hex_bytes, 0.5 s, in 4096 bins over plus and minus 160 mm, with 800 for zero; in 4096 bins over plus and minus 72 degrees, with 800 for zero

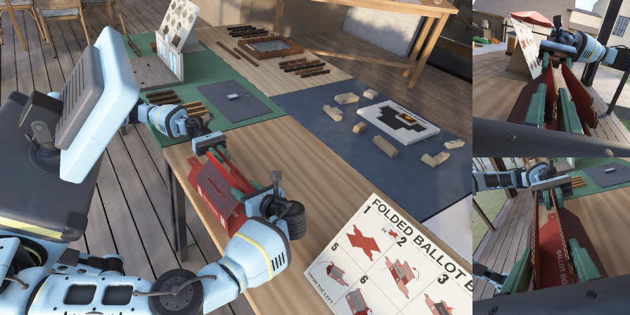R 69 636 617, -51 34 79, 84 0 54, 49. L 8 636 744, 53 -6 -85, -85 0 -53, 16. Base. Camera 1587, 5 64 76, 100 -8 0

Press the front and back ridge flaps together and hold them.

7F97FB7FE800801809960A3386E81F7FB5BB7EDDB4800800800
